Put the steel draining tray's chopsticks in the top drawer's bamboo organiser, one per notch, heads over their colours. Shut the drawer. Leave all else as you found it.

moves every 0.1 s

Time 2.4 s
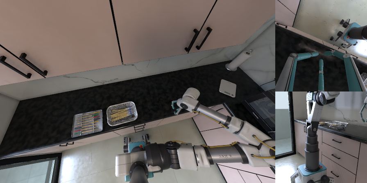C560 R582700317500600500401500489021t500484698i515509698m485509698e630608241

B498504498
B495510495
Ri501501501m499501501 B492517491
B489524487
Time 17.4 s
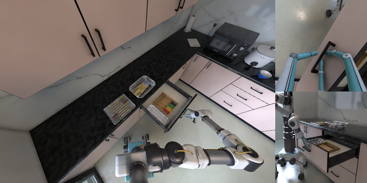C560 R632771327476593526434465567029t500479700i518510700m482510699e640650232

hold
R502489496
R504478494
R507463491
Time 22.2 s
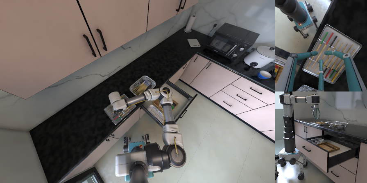C560 R457716320500600500433500574029t500479700i518510700m482511699e547652332

hold
hold
R499500499
hold
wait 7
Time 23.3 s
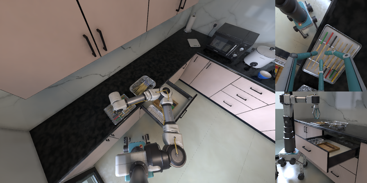C560 R457716320500600500433500574029t500479700i518510700m482511699e547652332

R504508498t500501500i499500500
R508518498t500510497i489494496m511493496
R512527498t500503500i498499500m502499500
R513530499t500505499i494497499m506497499
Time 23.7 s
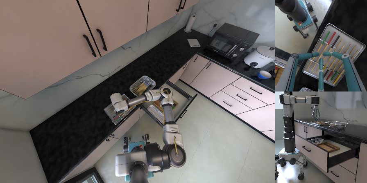C560 R459721320500600500433500574015t500486698i512507698m488507697e550655332

R510529499501499500500t500515495i482490493m517490493
R507528499t500503499i497498499m503498499
R503523499t500492503i508505504m492505504
R501518499
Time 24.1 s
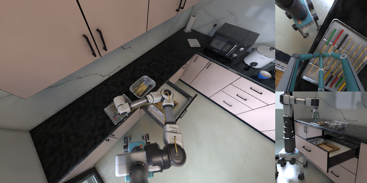C560 R462731320500600501432500574009t500488698i509505698m491505698e553661331

R500510499i505503502m495503502
R499504499
hold
hold
Rt500503500i497498500m503498500
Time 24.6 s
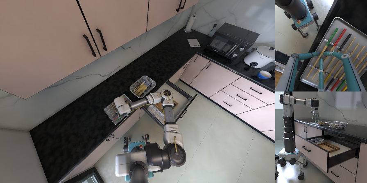C560 R462734320500600501432499574020t500484700i514508700m486508700e553663331

Rt500505500i495497500m505497500
Rt500505500i495497500
Rt500503499i497498499m503498499
Rt500507498i492495497m508495497
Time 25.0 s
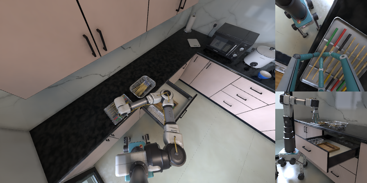C560 R462734320500600501432499574010t500488700i509506700m490506700e553663331

Rt500507497i491495496m508495496
Rt500507497i493495497m506495497
Rt500508497i496495498m504495498
Rt500507499i497495499
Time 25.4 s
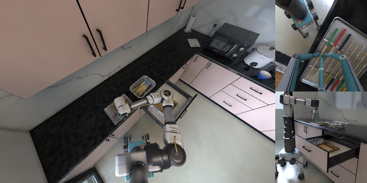C560 R462734320500600501432499574004t500490699i505505698m494505698e553663331

Ri497494499m503495499
hold
hold
R500488499t500506498i500495499m501496499e501490501
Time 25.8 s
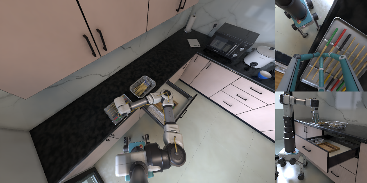C560 R462734320500600501432499574004t500489700i505505699m494504699e553663331

R501475499t500505498i501496499m499497500
R507459502500498500500t500504498i502497500
R515450505500494499500i499498499m501498499
R530452511500488499500t500506498i496497498m504497498
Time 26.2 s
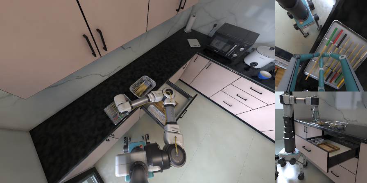C560 R465723320500600501431499572005t500489699i506505699m494505699e556655332

R544460515500483499500t500507498i494496498m505496498
R555476519499480500500t500507498i495495498m505495498
R561487522499478500500
R563496522499478499500t500507498
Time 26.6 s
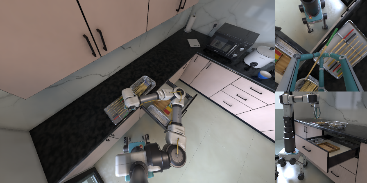C560 R482712327499600500416499555004t500489699i505505699m494505698e573651328

R563498522500478499500
R562499522500478499500
R562499522500478499500e556501471
R563499522500477499500
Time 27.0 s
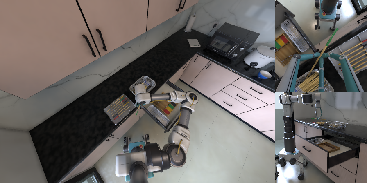C560 R504712335499600500405499531004t500489699i505505699m494505698e593652319

R563499522500477499500
R563498522500478499500
R563499523500478499500
R563499523501478499500
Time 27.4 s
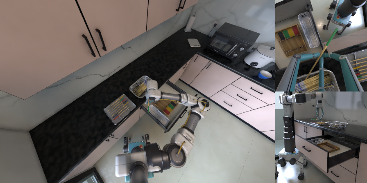C560 R526712343500600500400500505004t500489699i505505699m494505698e609652307

R563499522501477499500e534500465
R563499522501477499500e531499466
R562500522500478499500e527499468
R562503523500478500500
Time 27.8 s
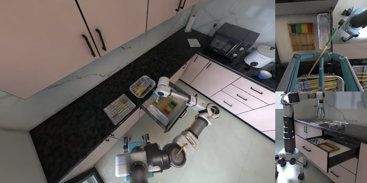C560 R548712351500600500403500477004t500489699i505505699m494505698e620652296

R562507523500478500500
R561514521500477499500
R559521520501477499500
R554529519501477499500
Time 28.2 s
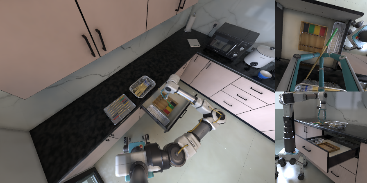C560 R570717359500600500412499452004t500489699i505505699m494505698e626654287

R549537517501478499500
R542546515501481499500
R536552513501485499500i496494498
R527558509501491500500e501512497
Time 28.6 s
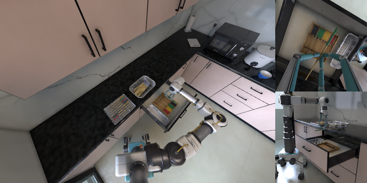C560 R586732365500600500426500433004t500489699i505505699m494505698e628658283

R520561506e499513500
R512563504i495496498e497515503
R507561502501499499500e495518505
R502553500e494516506
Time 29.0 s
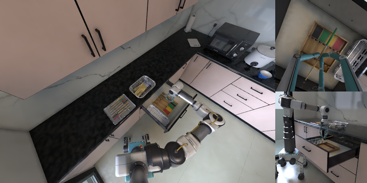C560 R591754367500600500428500430004t500489699i505505699m495505698e627663284

R500540499
R499523498
hold
R499501499
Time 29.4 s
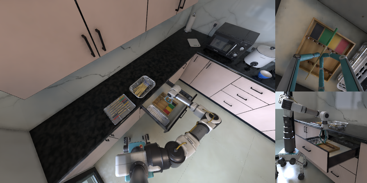C560 R592765367500600500429500430004t500489699i505505699m494505698e626666285

Rt500506498i496495498m504496498
hold
hold
Rt500507498m505496498
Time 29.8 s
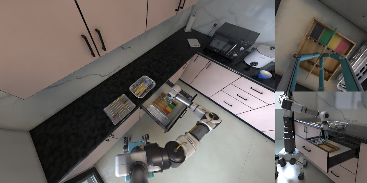C560 R592765367500600501429501430004t500489699i505505699m495505698e626666285

hold
hold
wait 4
R498509500500501500500t500506498i496496498m503496498
R496520502
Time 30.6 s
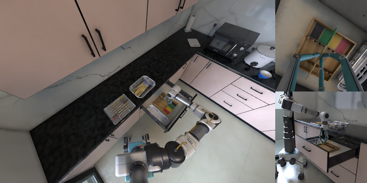C560 R591767367500600501428501430004t500489699i505505699m494505698e626667285

R495530502
R496532502499501500500m505496498
R497527501t500507498i495495498
R498521500500501500500
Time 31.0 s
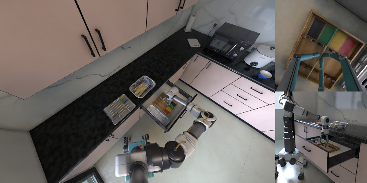C560 R590778368500600499428500431004t500489699i505505699m494505698e623671288

R499511500m505495498
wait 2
Rt500506498i496496498m504496498
Rm503496498
Rt500504499i498497499m502497499
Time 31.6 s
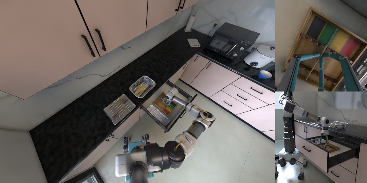C560 R590780368500600500427500431004t500489699i505505699m494505698e622673289

Rt500501500i499499500m501499500
Rt500499500i501500500m499500500
Rt500499500i501501500m499500500
Rt500499500i502501500m498501500
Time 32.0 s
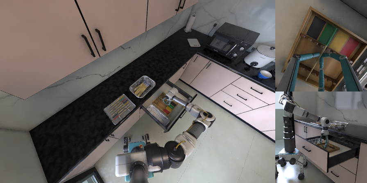C560 R590780368500600500427500431007t500487700i506506699m493506699e622673289

Rt500498500i502501500m498501500
Rt500496500i505502500m496502500
Ri505502500m495502500
Rt500499499i505501500
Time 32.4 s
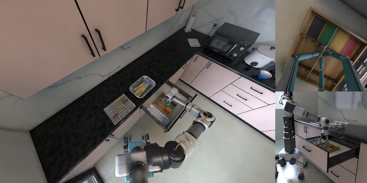C560 R590780368500600500427500431016t500484700i511508699m489508699e622673289

Rm497500501
hold
hold
R499487499
R499473499
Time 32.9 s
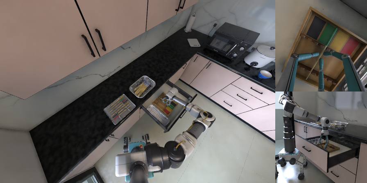C560 R590779368500600500427500431019t500484699i513508699m486508700e622672288

R500454499
R500443498500501500500
R499434499500503500500
R497432498500506500500e507477495
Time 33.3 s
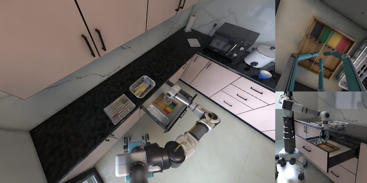C560 R590762368500600500426500432019t500484699i514508699m486508700e626666285

R493431497500511500500
R489432495499516500500
R481434493499519500500
R474436491499519500500
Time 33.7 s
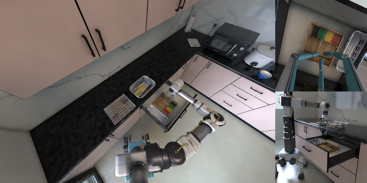C560 R587739367500600500416500445019t500484699i514508699m486508700e627659284

R466442487500519500500
R458448484500519500500
R450457482499519500500e492489514
R444464481499519500500
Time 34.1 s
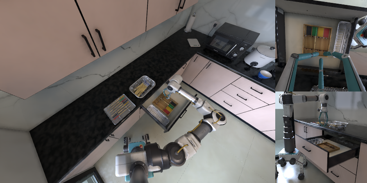C560 R574720363500600501406500466019t500484699i514508699m486508700e626655287

R440473479499519500500
R438480477500520500500
R436488477500520501500
R436493477500520501500e480498525
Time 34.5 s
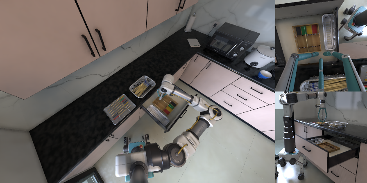C560 R553712355500600501401500489019t500484699i514508699m486508700e620653295

R435497477500519501500e475498528
R435498476500519500500e473498529
R434499476500519500500e467499532
R434499477500520500500e465500532
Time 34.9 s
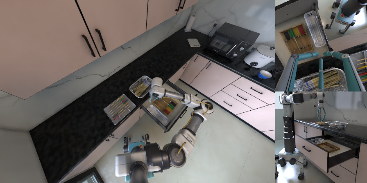C560 R530712348501600501401500512019t500484699i514508699m486508700e610652306

R434499477500520501500e462500531
R435499477500520501500e459499530
R435499476500519501500
R435499476500519501500
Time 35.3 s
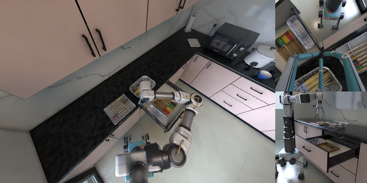C560 R511712341500600501405500532019t500484699i514508699m486508700e595652318

R435499477500519501500
R435499477500520500500
R435499477500520500500
R434499477500520500500e441495518
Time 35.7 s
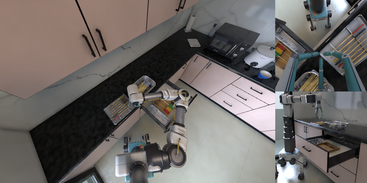C560 R486712332501600500417500556019t500484699i514508699m486508700e575651327

R435499476500519501500
R436502477500518501500
R443515479500513501500
R452527482
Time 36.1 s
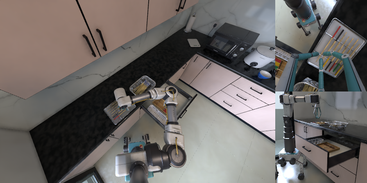C560 R466713326501600500429500571019t500484699i514508699m486508700e554650332

R469534487
R483531493
R494521497
hold
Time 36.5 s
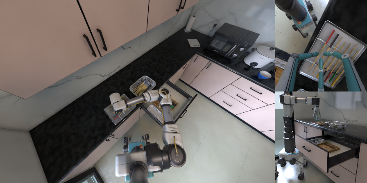C560 R456725322501600500432500573019t500484699i514508699m486508700e547657332

hold
hold
hold
hold
hold
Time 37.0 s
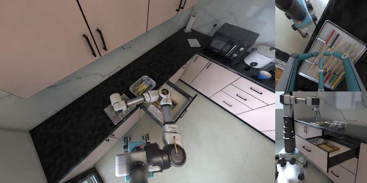C560 R456725322500600500432500573019t500484699i514508699m486508700e547657332

R499506499
R499513499500501500500
R500518500
R500517500
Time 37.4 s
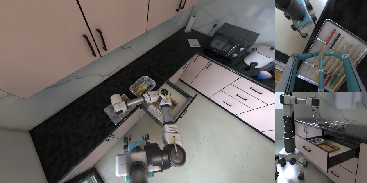C560 R456730322500600500433500574019t500484699i514508699m486508700e547659332

R500515499
R499512499
R499507499
R499503499
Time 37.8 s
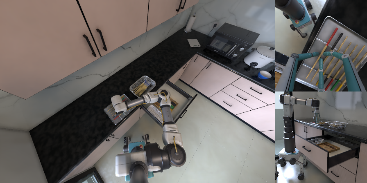C560 R456734322500600500433500574019t500484699i514508699m486508700e547662332

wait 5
R499500499
hold
hold
Rt500504501i496498501m505497500
hold
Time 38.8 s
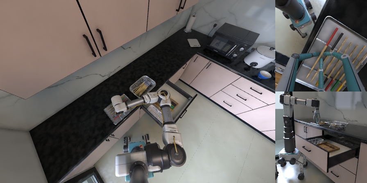C560 R456734322500600500433500574014t500487700i512507700m489506700e547663331

Rt500504500i496497500m504498500
Rt500504498i495497498m505498498
Rt500508497i491495496m509495496
hold
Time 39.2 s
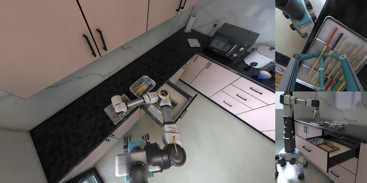C560 R456734322500600500433500574004t500489699i506505698m495505698e547663331

Ri495495498m505495498
Ri497495498m504494498
Rt500507498m503494498
Rt500506498i495496498m505495498
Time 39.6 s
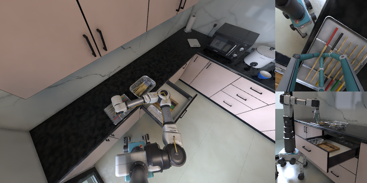C560 R456734322500600500433500574004t500489699i506505698m494504698e547663331

hold
hold
R500488499
R501475499e503484502
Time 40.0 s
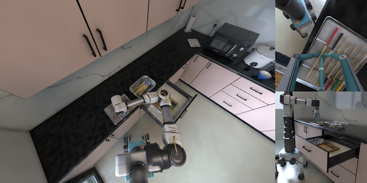C560 R456733322500600500433500574004t500489699i505505698m495505698e547662331

R508458501500497500500e510474502
R517449503500493500500
R533451507500486500500
R546461510500481500500
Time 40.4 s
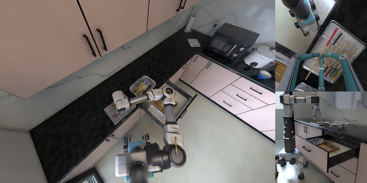C560 R464716324499600500425499566004t500489699i505505698m495505698e553653332

R557476514500478499500
R563487515500477499500
R565495515500477499500
R566499515500477499500
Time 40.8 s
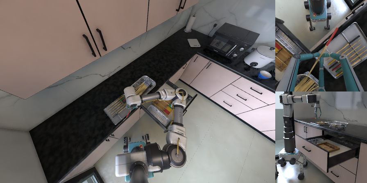C560 R486712329499600500410499544004t500489699i505505698m495505698e574651328

R565500515500476499500
R565499515500476499500
R565499515500476499500e558501468
R565499515500477499500i496495498e556500465
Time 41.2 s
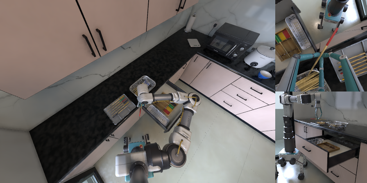C560 R505712334499600500402499520004t500489699i505505698m495505698e595653318

R565499515500477499500e553500462
R565499515500477499500
R565501515500476499500
R565503515500476499500
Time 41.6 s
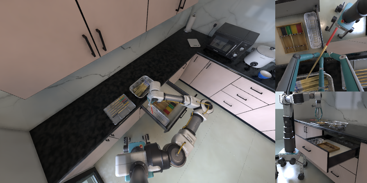C560 R531713341499600500401499488004t500489699i506505698m495504698e612653305

R564508515500476499500
R563514515500477499500
R560522514500477499500
R556530513500476500500
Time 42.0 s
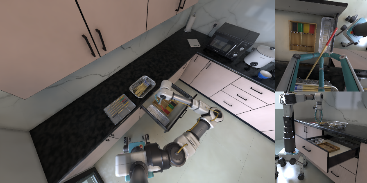C560 R553718346500600500408499461004t500489699i506505698m495504698e624655291

R550539511500476500500
R544547510501476500500
R535554507501478499500e511509480
R527559506501481499500
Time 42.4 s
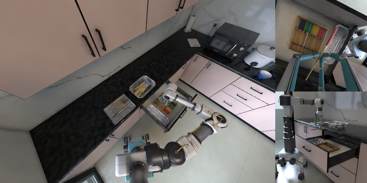C560 R567733349499600499420499440004t500489699i506505698m495504698e629659282

R519562504501487499500
R513565502
R507566501
R502564499
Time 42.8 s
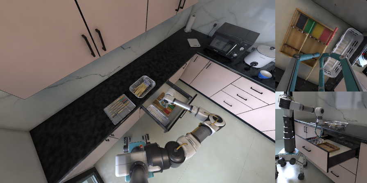C560 R573759351500600499428500431004t500489699i506505698m495504698e629664281

R500554499
R499542499
R499524499
hold
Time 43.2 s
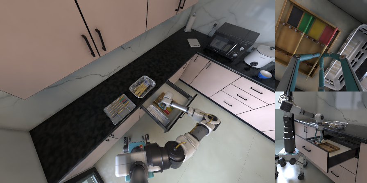C560 R573773351500600500428500431004t500489699i506505698m495504698e627670282

hold
R499499499500500500500
hold
hold
hold
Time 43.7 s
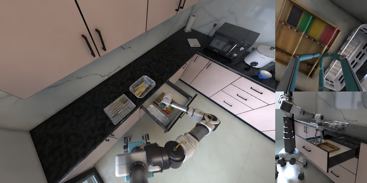C560 R573773351500600500428500431004t500489699i506505698m495504698e627670283

hold
hold
R499498499
R499497499
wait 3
R500508499e499500502
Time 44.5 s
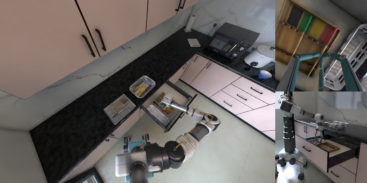C560 R572773351500600500428500431004t500489699i506505698m495504698e627670283

R500516499
R499520499
R499517500
R498510499
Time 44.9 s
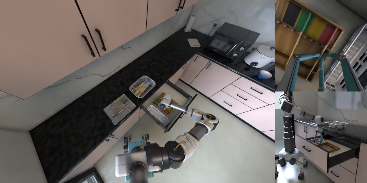C560 R573779351500600500428500431004t500489699i506505698m495504698e626672284

R499505499
hold
hold
hold
Rt500505498i496497498m504497498
